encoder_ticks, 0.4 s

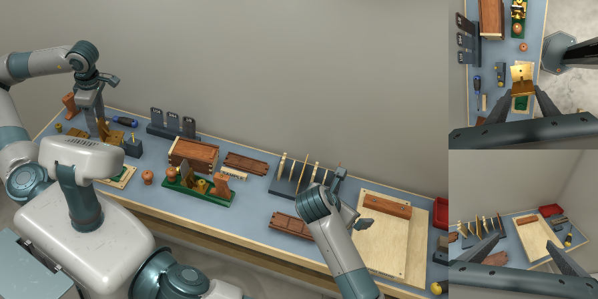R joints 59 66 -28 137 -122 104 61, 565 -413 237, 72 -15 -67, -21 -98 0, 128. L joints 106 71 -73 133 -63 109 7, 379 356 224, 0 0 -100, -87 -49 0, 59. Torso joints 666. Base. Camera -244 -535 1200, 58 38 -72, 59 -81 4
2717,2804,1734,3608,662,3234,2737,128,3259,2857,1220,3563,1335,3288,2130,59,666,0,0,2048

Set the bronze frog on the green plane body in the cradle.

2716,2804,1733,3608,660,3234,2737,128,3142,3049,1187,3591,1196,3229,1798,49,667,0,0,2048
